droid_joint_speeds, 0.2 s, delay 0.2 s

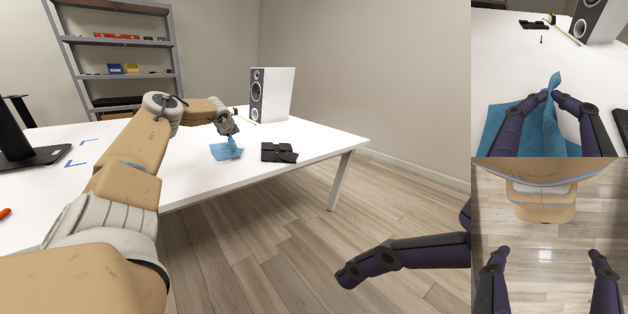R joints 158 -18 -115 56 84 114 -122, 316 44 187, -16 0 -99, 0 100 0, 126, tips 0 -74 146, 0 74 147. L joints -20 115 22 60 -38 -17 -120, 537 835 63, 46 72 -52, 88 -43 19, 1, tips 0 10 146, 0 -7 146. Torso joints 35. Camera 178 84 362, 41 79 -46, 89 -46 0

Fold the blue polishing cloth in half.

[0.00, 0.00, 0.00, 0.00, 0.00, 0.00, 0.00, 0.00, 0.000, 0.000, 0.000, 0.000, 0.000, 0.000, -0.13, 0.02, 0.22, -0.10, -0.25, -0.11, 0.65, 1.00, 0.000, 0.000, 0.000, 0.000, 0.000, 0.000, 0.000]
